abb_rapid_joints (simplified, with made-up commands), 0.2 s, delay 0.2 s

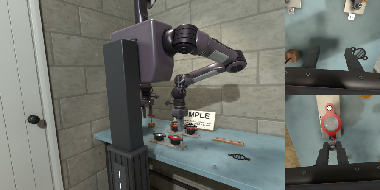R joints 70 29 -114 123 -71 -33 92, 239 -87 120, 0 0 -100, 100 1 0, 16. L joints 87 56 -124 127 -60 -22 66, 298 211 147, 0 0 -100, -100 -1 0, 55. Torso joints 883. Base. Camera -600 -560 439, 74 67 -11, 66 -75 -7
T_ROB_R: MoveAbsJ [69.6,28.9,-113.6,123.2,-70.8,-33.4,92.0], v10, fine, tool0;
T_ROB_R: g_MoveTo 15.9;
T_ROB_L: MoveAbsJ [86.9,56.1,-123.6,127.3,-60.5,-22.4,66.1], v10, fine, tool0;
T_ROB_L: g_MoveTo 55.5;
Set_torso [883.1];
Set_base [0.0,0.0,0.0];

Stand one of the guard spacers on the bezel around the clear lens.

T_ROB_R: MoveAbsJ [67.1,28.6,-115.0,119.6,-67.2,-35.2,87.9], v100, fine, tool0;
T_ROB_R: g_MoveTo 12.6;
Set_base [-0.1,-0.1,0.0];
